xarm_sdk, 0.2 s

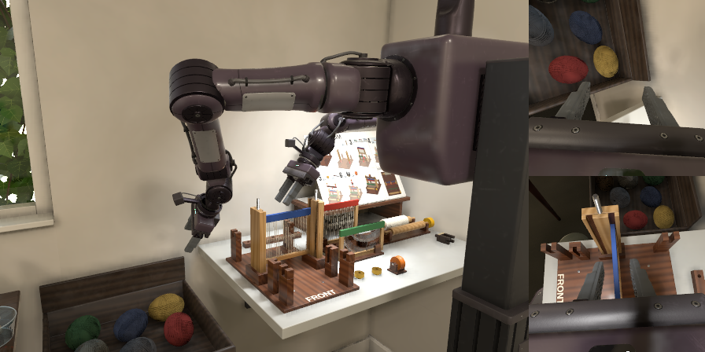R 450 160 231, 0 64 -77, 100 0 0, 34. L 528 425 136, 57 23 -79, 82 -28 50, 70. Base. Camera -480 743 537, 85 -48 -21, -49 -87 0
right.set_servo_cartesian([449.6, 159.6, 231.1, 180.0, -39.7, 89.9])
right.set_gripper_position(264)
left.set_servo_cartesian([528.1, 425.0, 136.4, 147.5, -20.3, 83.4])
left.set_gripper_position(539)
base.move(0.0, 0.0, 0.0)

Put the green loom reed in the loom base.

right.set_servo_cartesian([455.2, 120.8, 265.1, 180.6, -39.7, 89.5])
left.set_servo_cartesian([528.1, 424.6, 136.5, 147.5, -20.3, 83.4])
base.move(0.0, -0.2, 0.0)
